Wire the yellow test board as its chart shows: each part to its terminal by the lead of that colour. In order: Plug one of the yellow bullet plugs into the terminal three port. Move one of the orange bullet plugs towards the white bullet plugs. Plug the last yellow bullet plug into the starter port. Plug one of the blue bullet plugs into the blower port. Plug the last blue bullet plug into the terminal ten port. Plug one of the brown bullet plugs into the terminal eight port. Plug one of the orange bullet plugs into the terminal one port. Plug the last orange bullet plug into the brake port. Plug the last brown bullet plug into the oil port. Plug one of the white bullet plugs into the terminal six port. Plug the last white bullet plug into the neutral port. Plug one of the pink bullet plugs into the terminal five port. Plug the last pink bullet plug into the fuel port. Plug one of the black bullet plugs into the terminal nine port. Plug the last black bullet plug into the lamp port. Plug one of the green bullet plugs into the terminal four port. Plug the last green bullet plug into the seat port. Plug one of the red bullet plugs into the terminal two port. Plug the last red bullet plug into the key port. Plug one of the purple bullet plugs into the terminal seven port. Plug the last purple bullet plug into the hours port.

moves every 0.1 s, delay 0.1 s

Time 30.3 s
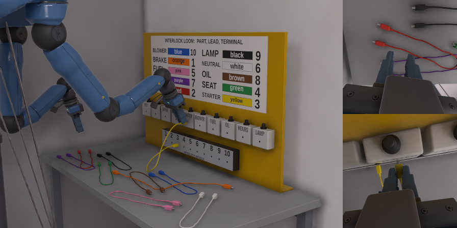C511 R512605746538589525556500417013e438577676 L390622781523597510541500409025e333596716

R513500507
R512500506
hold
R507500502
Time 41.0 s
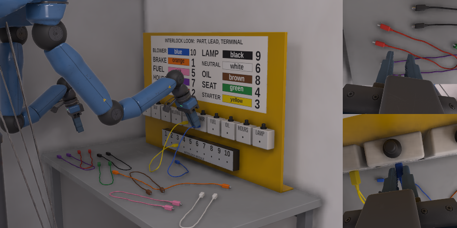C511 R526605728539588526556500417013e443579667 L390622781523597510541500409025e333596716

hold
hold
hold
hold
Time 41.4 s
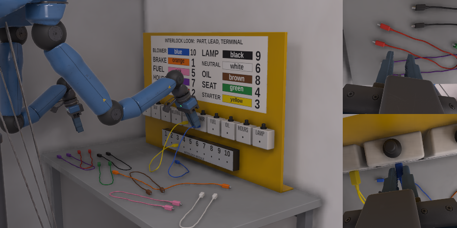C511 R526605728539588527556500417013e442579667 L390622781523597510541500409025e333596716

hold
R502500500500500499520
hold
hold
hold
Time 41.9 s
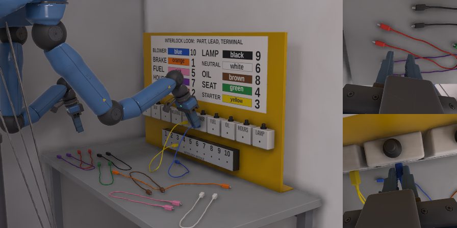C511 R526605728539588527556500417013e442579667 L390622781523597510541500409025e333596716

hold
hold
R498499499
R495495497
